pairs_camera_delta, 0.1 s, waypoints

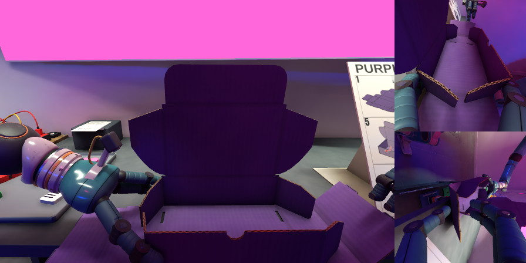R 269 110 263, -87 47 14, -49 -83 -26, 35, tips 0 -27 145, 12 26 146, -12 26 147. L -52 129 298, 89 45 12, 2 22 -97, 126, tips 0 81 142, 12 -72 147, -12 -69 145. Base. Head 0 17. Camera 246, 0 -96 -30

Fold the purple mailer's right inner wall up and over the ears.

R: position x=-5 y=+4 z=+22 rotation rx=+0.0 ry=+1.3 rz=-6.6 grip=-18 thumb thumb_x=+0 thumb_y=+8 thumb_z=-2 index index_x=+0 index_y=-6 index_z=-2 middle middle_x=+0 middle_y=-6 middle_z=-2 | L: position x=+0 y=+0 z=+1 rotation rx=-0.3 ry=+0.1 rz=+0.3 grip=-7 thumb thumb_x=+0 thumb_y=-8 thumb_z=+3 index index_x=+0 index_y=+0 index_z=+0 middle middle_x=+0 middle_y=+18 middle_z=+4 | base forward=+1 left=+0 turn_left=+0.0 | head pan=-0.2 tilt=+0.0
